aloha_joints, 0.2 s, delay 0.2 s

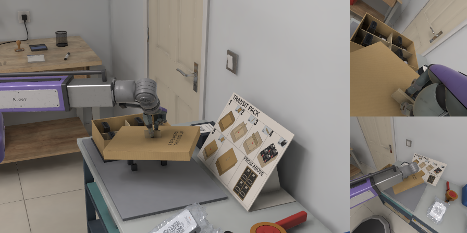R joints 23 94 124 36 -88 -87, 655 -133 192, 7 -4 -100, 44 90 -1, 0, tips 14 40 121, 22 56 121, 3 55 122, -8 28 65, -16 31 57. Torso joints 699. Base. Camera 219 -1667 945, 30 87 -40, 95 -31 2
[0.396, 1.645, 0.124, 0.635, -1.533, -1.525, 0.00, 0.014, 0.040, 0.121, 0.022, 0.056, 0.121, 0.003, 0.055, 0.122, -0.008, 0.028, 0.065, -0.016, 0.031, 0.057, 0.699, 0.000, 0.000, 0.000]

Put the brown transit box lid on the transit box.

[0.301, 1.674, 0.073, 0.545, -1.312, -1.041, 0.00, 0.019, 0.065, 0.108, 0.021, 0.043, 0.117, 0.005, 0.043, 0.115, -0.008, 0.028, 0.063, -0.016, 0.031, 0.058, 0.699, 0.000, 0.000, 0.000]
